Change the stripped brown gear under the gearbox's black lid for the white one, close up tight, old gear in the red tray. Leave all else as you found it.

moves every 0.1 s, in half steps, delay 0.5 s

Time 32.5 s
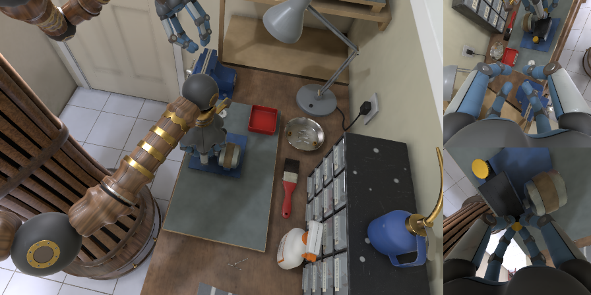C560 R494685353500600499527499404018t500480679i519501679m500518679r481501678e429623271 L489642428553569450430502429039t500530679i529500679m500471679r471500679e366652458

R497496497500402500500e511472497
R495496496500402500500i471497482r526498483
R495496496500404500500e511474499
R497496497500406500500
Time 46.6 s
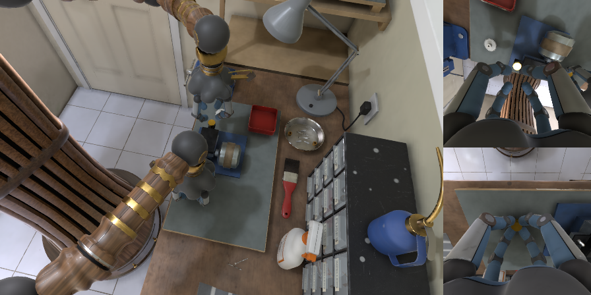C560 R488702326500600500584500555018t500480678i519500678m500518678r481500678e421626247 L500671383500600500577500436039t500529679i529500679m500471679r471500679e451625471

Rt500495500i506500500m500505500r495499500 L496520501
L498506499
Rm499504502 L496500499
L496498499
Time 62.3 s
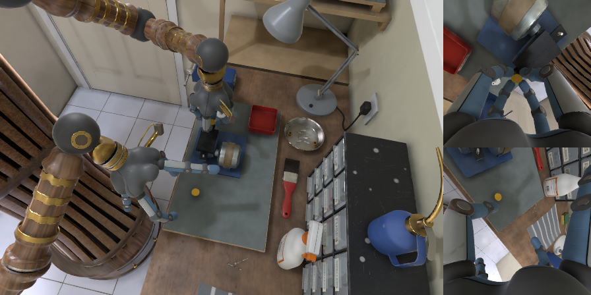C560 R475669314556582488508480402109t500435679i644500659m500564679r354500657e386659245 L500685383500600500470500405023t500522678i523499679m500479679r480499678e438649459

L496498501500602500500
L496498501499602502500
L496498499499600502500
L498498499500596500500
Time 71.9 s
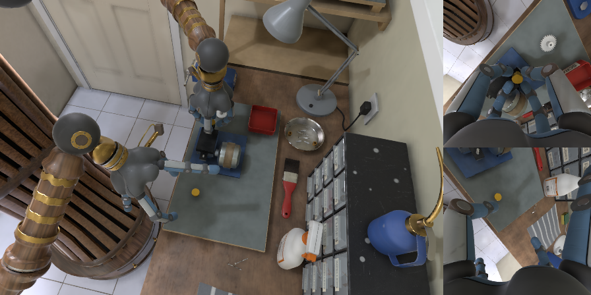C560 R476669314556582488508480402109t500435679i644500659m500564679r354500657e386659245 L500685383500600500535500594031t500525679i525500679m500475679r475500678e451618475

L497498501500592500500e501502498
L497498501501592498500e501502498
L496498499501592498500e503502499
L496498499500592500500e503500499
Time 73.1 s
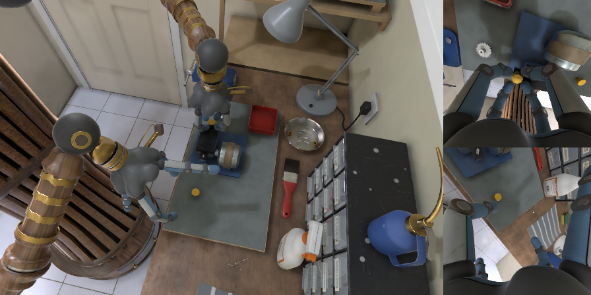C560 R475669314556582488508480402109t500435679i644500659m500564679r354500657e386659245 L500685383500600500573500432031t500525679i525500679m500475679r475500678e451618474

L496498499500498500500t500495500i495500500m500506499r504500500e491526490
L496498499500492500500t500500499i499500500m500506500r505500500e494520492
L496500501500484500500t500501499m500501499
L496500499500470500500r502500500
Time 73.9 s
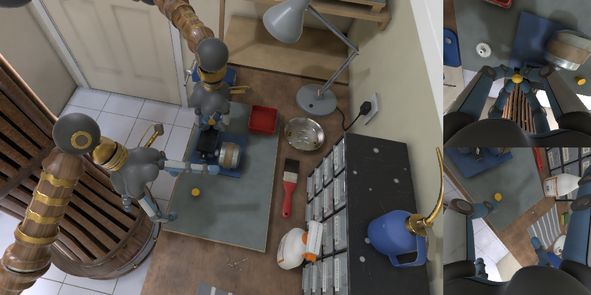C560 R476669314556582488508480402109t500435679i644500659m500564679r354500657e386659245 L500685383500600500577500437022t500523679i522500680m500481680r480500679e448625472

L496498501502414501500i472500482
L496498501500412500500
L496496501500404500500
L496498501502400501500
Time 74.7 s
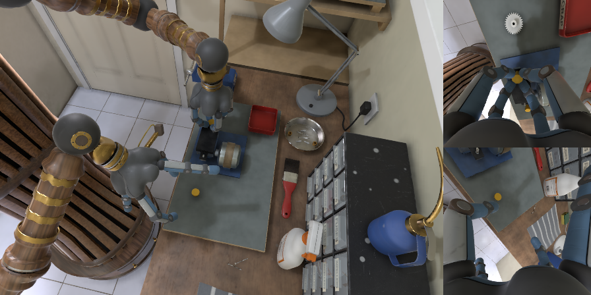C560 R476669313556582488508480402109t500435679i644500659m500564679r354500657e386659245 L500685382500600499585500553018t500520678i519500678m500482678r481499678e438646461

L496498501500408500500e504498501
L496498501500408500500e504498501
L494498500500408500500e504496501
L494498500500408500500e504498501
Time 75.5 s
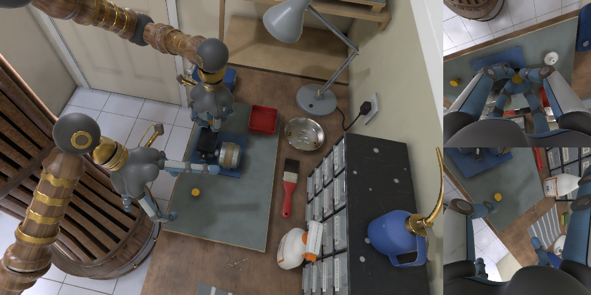C560 R476669314556582488508480402109t500435679i644500659m500564679r354500657e386659245 L500685383500600500455500589018t500519678i519499678m500482678r481499678e436652456

L494498500500408500500e502498501
L494498500500408500500e502498501
L494498500500406500500e504498501
L494498498500406500500i473501483r526501483e504498501
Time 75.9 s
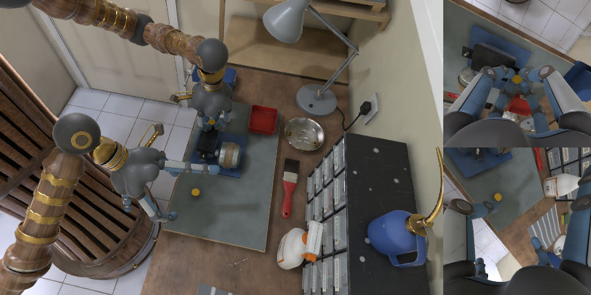C560 R476669314556582488508480402109t500435679i644500659m500564679r354500657e386660245 L500685383500600500407500537018t500519678i519499678m500482678r482499678e436652456

L494498498500408500500e502498501
L494498498498408499500e502498501
L494498498498408499500e502498501
L494498498500408500500e504498501
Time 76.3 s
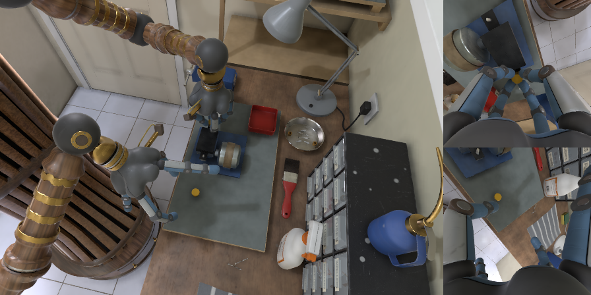C560 R476669314556582488508480402109t500435679i644500659m500564679r354500657e386659245 L500685383500600500406500466018t500519678i519499678m500482678r482499678e436652455

L494498498500434500500e504498499
L494498498500472500500
hold
hold
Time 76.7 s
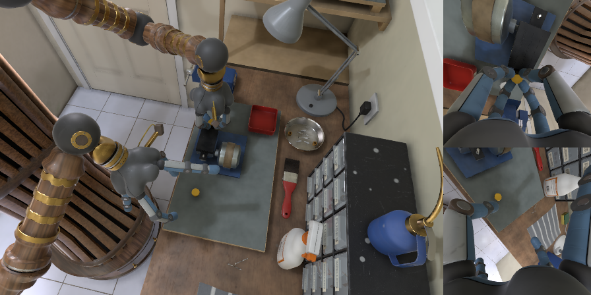C560 R475669314556582488508480402109t500435679i644500659m500564679r354500657e386659245 L500685383500600500452500412018t500519678i520500678m500482678r482499678e436652456

Lt499486492i480500489m499521487r519501489e509486511
L496498499500504500500t500496498i494500497m500507497r506500497e513478517
L496498499500512500500t500501500i501500500m500499500r499500500e512482515
L496498499500520500500t500501500i501500500m500499500r499500500
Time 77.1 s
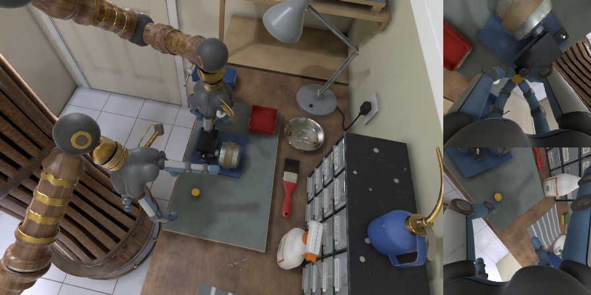C560 R476669314556582488508480402109t500435679i644500659m500564679r354500657e386659245 L500685383500600500482500402018t500519678i520500678m500482678r482499678e436653455

L496500499500534500500t500502500i501500500m500498500r498500500
L496500499500552500500t500502499i501501499m500498499r498500499
L496498499500576500500t500503499i503501499m500497499r497500499e526446536
L498498499500596500500t500503500m501498499
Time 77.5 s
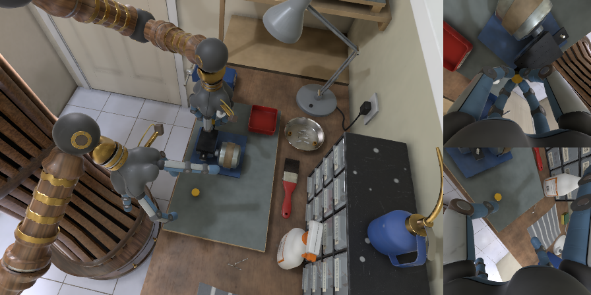C560 R475669314556582488508480402109t500435679i644500659m500564679r354500657e386659245 L500685383500600500478500402020t500521679i521500679m500481679r481499678e437649458

L496498499499602502500t500501501m501498500
L496496499499602502500m500498501r498500501e532432536
L497496501497602501500
L497498501497602501500t500501500
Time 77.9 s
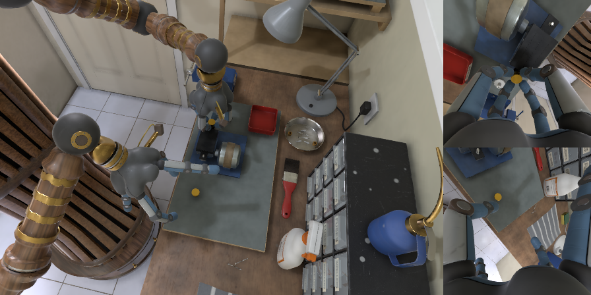C560 R476669314556582488508480402109t500435679i644500659m500564679r354500657e386659245 L500685383500600501441501419026t500523678i523500679m500478679r479499678e441642464

L498498499500598500500m500499500r499501501
L496498499500594500500e520462511
L498496499500592500500e507486504
L498496499500592500500e500500500
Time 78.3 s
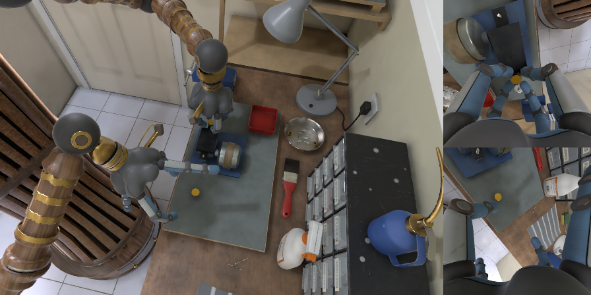C560 R476669314556582488508480402109t500435679i644500659m500564679r354500657e386659245 L500685383500600500401500486029t500524679i525500678m500476679r476499678e448626472

L496498499500592500500e501502498
L496500501500592500500e501502498
L497498501500592500500e501502498
L498498499500592500500e501502498
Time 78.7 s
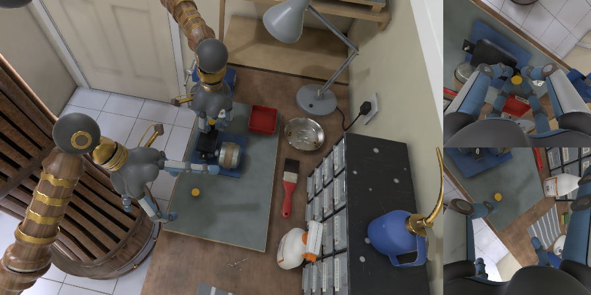C560 R476669314556582488508480402109t500435679i644500659m500564679r354500657e386659244 L500685383500600500418500557031t500525679i525500678m500475679r475500679e451618475

L496498499500594500500e500502500
L496498499500594500500e503500499
L498498499500592500500e503500499
L498498499500592500500e503502499
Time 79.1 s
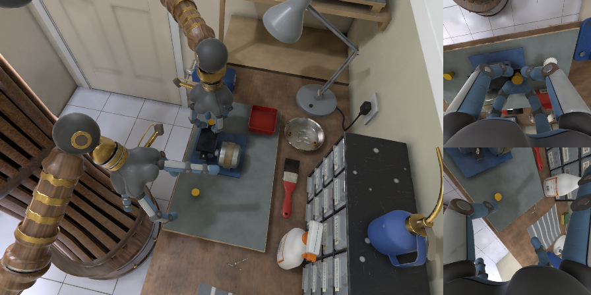C560 R475669314556582488508480402109t500435679i644500659m500564679r354500657e386659245 L500685383500600500476500597031t500525679i525500678m500475679r475500679e451618475

L496498499501592498500e501502498
L496498501501592498500e501502498
L496498501500592500500r499499500e501502498
L498498499500592500500r499500500e503502499
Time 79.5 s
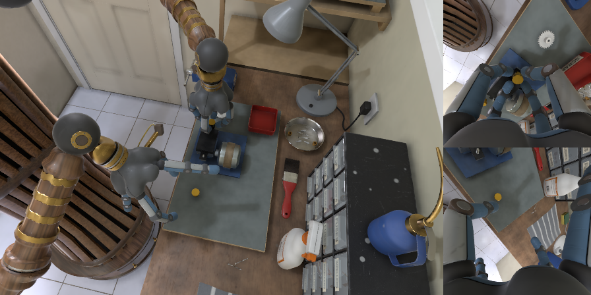C560 R476669314556582488508480402109t500435679i644500659m500564679r354500657e386659244 L500685383500600500546500589031t500525679i525500678m500475679r475500679e451618475

L498498499500592500500e503500499
L496498499500592500500e501502498
L496498499500592500500e501502498
L496498499500594500500e503500499
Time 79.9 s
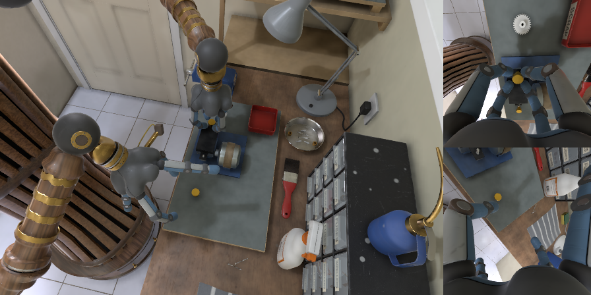C560 R475669314556582488508480402109t500435679i644500659m500564679r354500657e386659245 L500685383500600500593500536031t500525679i525500678m500475679r475500679e451618475

L498498499501584498500e500502500
L498498499501548498500
L496498501500514500500
hold
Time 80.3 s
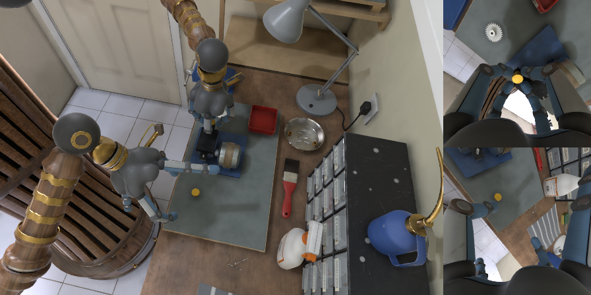C560 R476669314556582488508480402109t500435679i644500659m500564679r354500657e386659245 L500685383500600500594500466031t500525679i525500678m500475679r475500679e451618474

L498498499
Lt500497500i498500500m500503500r503500500
Lt500495500i496500500m500505500r505500500e496518494
Lr505500500e488530492
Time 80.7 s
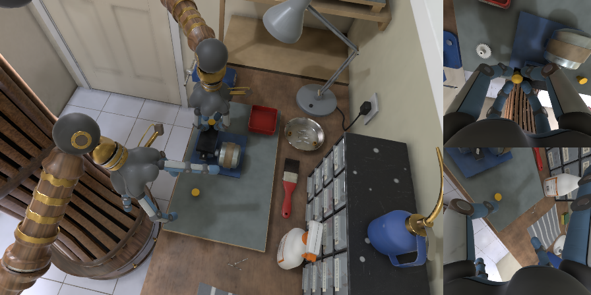C560 R475669314556582488508480402109t500435679i644500659m500564679r354500657e386659245 L500685383500600500573500431031t500525679i525500678m500475679r475500679e451618475

L498498499t500495500i496500500m500505500r505500500e489528490
L498498499500496500500t500501500i496500500m500505500r505500500e491526489
L498498499500492500500t500499500i499500500m500501500r501500500
L496500499500484500500t500491495i489500494m500512493r512500493
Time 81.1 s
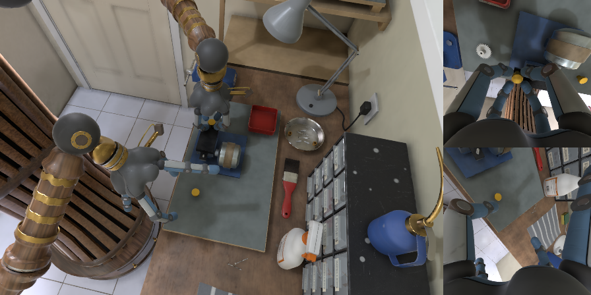C560 R476669314556582488508480402109t500435679i644500659m500564679r354500657e386659244 L500685383500600500573500432026t500523679i524500678m500477679r477500679e451619474

L498500499501468498500t500483491i479500487m500522486r522500486
L498498499501448498500t500479487i472499482m499528481r528500481
L498498499500424500500t500480488r527501482
L498496499500408500500i474499483
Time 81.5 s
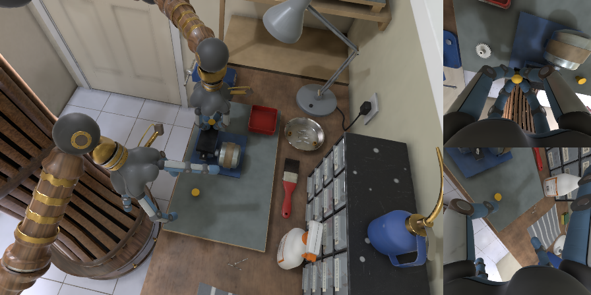C560 R475669314556582488508480402109t500435679i644500659m500564679r354500657e386659245 L500685383500600500575500434022t500522679i521500679m500480680r480500680e448625472

L496496501500408500500t500482489e484546473
L496496501502414501500
L496496499502412501500
L496496499501404498500e474562453
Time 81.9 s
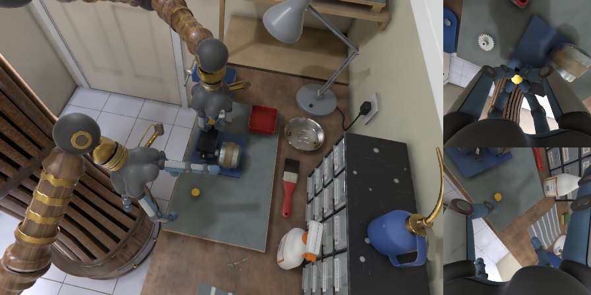C560 R476669314556582488508480402109t500435679i644500659m500564679r354500657e386659245 L500685383500600500595500469018t500519678i520500678m501481678r482499678e445632470

L496496501501400498500
L496496501502402501500e486542461
L496496499502406501500e501514484
L496496501500408500500e505500497
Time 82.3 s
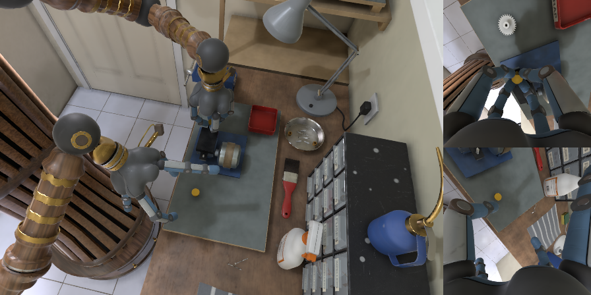C560 R476669313556582488508480402109t500435679i644500659m500564679r354500657e386660245 L500685382500600500593501538018t500519678i520500678m501482678r482500678e440643463

L496496501500408500500e506496500
L496496501500406500500e506496500
L496496501500406500500r527502483e506496500
L496496499500408500500e506498500
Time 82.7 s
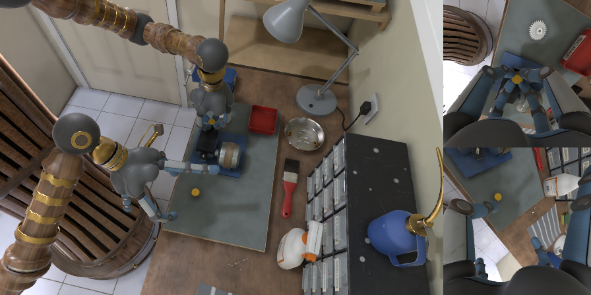C560 R476669313556582488508480402109t500435679i644500659m500564679r354500657e386659245 L500685383500600500541500591018t500519678i519500678m500482678r482500678e436652455

L496496499500408500500e504498499
L496496499500408500500e504498499
L496496499500408500500e504498499
L496496499500408500500e504498501
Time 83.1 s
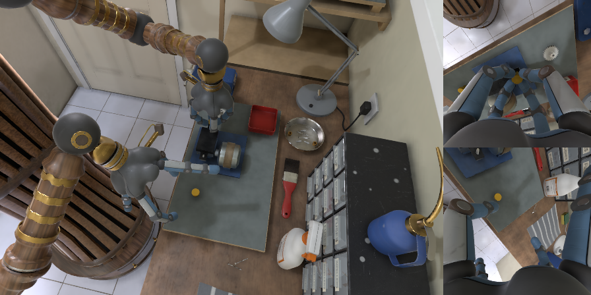C560 R476669314556582488508480402109t500435679i644500659m500564679r354500657e386659245 L500685383500600500470500595018t500519678i519500678m500481678r482499678e436652456

L496496499500408500500e503498503
L496496499498406499500e502500501
L496496499498406499500e500500500
L496496499500408500500e504498499
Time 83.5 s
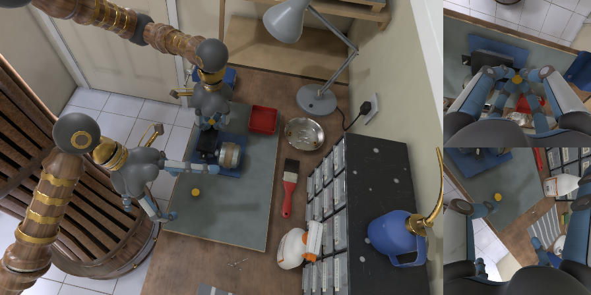C560 R476669314556582488508480402109t500435679i644500659m500564679r354500657e386659245 L500685383500600500414500552018t500519678i519500678m500481678r482500678e436652455

L496498499500408500500i474499484r527503483e504498499
L496498499500408500500e502500501
L496496499500406500500e500500500
L496496499500406500500e500500500
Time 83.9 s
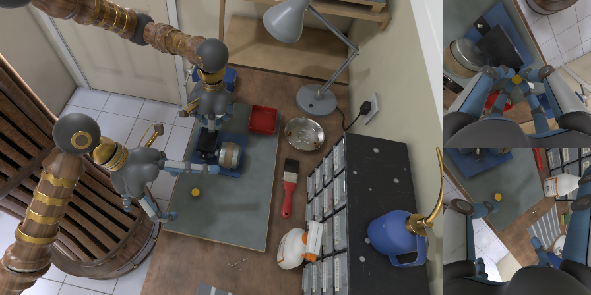C560 R476669314556582488508480402109t500435679i644500659m500564679r354500657e386659245 L500685383500600500402500482018t500519678i519500678m500481678r482500678e436652456

L496498499501408498500e502500501
L496496499501436498500e506494506
L498492499498476499500e510484514
L498492499498496499500e511484512
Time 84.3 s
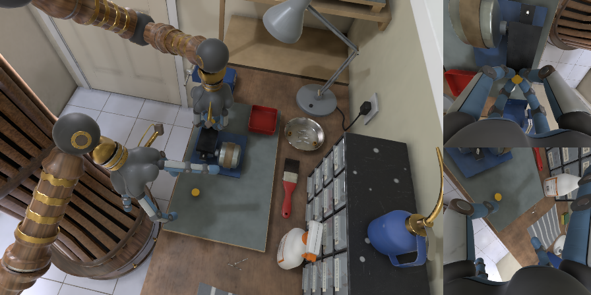C560 R476669314556582488508480402109t500435679i644500659m500564679r354500657e386659245 L500685383500600500438500421018t500519678i519500678m500482678r482500678e436652455

hold
L496496499
hold
hold
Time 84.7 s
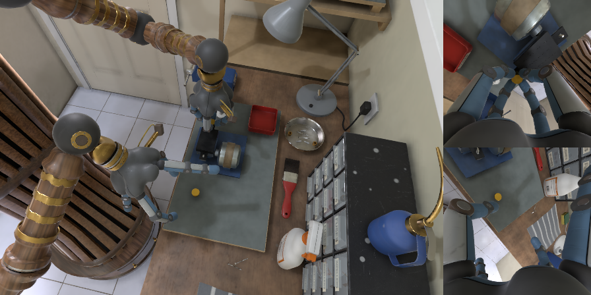C560 R476669314556582488508480402109t500435679i644500659m500564679r354500657e386659245 L500684383500600500481500402018t500519678i519500678m500482678r482500678e437651457

R499500510503502499500 L498486499e514484509
R499500527504504499500 L497468501e528462522
R502500549504506499500 L504460508500518500500e534448530
R506500571507510498500 L513464517500542500500e529454527
R506500582508512496500 L522476529500564500500e518460527
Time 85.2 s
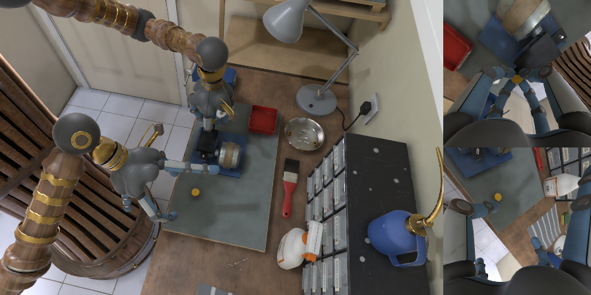C560 R476669314556582488508480402109t500435679i644500659m500564679r354500657e386659245 L500684383500600500481500402018t500519678i519500678m500482678r482500678e437650458

R505502580508510496500 L528490535499578502500e514450534
R506504578508510496500 L530496535500584500500e514438539
R506508576508510496500 L529498533500586500500
R505510573507508498500 L529498533500586500500
